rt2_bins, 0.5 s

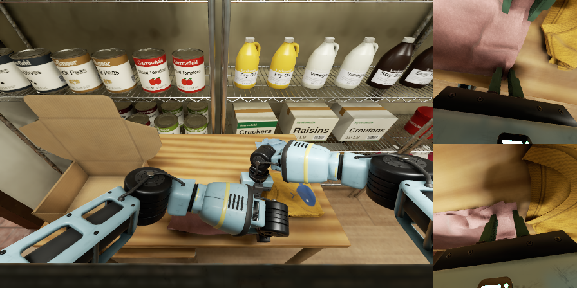R 432 -135 817, -21 10 -97, -1 -99 -10, 33. L 319 -134 814, 22 4 -98, -2 -100 -5, 15. Base. Head 0 44. Camera 104 0 1439, 72 0 -69, 0 -100 0

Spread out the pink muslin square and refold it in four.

0 128 128 131 116 131 129 177 128 128 128 128 128 128 220 128 128 128 128 128
